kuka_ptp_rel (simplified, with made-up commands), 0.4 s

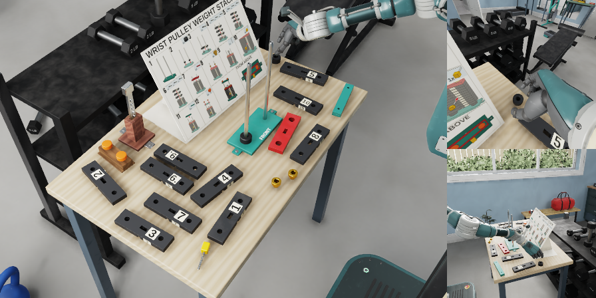R joints 64 51 -91 73 26 -49 131, 684 -362 82, 45 21 -87, 43 -90 0, 34, tips 15 13 124, 15 81 125, 6 44 74, -10 40 66, -21 39 59. Torso joints 728. Base. Camera 54 882 1108, 38 -55 -75, -82 -57 0

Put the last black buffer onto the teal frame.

PTP_REL {A1 0.18, A2 -0.81, A3 0.59, A4 -3.33, A5 1.39, A6 1.36, A7 -1.79}
GRIP(34.4)
